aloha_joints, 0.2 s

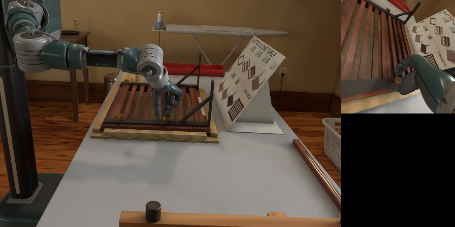R joints 70 65 -69 67 114 -72 -66, 576 -391 65, 0 0 -100, 50 87 0, 30, tips 15 22 125, 24 66 125, 6 67 125, -10 43 56, -22 42 51. Torso joints 618. Base. Camera 582 -1365 464, 2 93 -38, 100 0 5
[1.221, 1.134, -1.199, 1.164, 1.989, -1.250, -1.144, 0.31, 0.015, 0.022, 0.125, 0.024, 0.066, 0.125, 0.006, 0.067, 0.125, -0.010, 0.043, 0.056, -0.022, 0.042, 0.051, 0.618, 0.000, 0.000, 0.000]

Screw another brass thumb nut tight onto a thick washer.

[1.255, 1.119, -1.251, 1.194, 1.995, -1.217, -1.105, 0.16, 0.015, 0.029, 0.124, 0.024, 0.065, 0.125, 0.006, 0.067, 0.125, -0.010, 0.043, 0.056, -0.021, 0.041, 0.051, 0.616, 0.000, 0.000, 0.000]
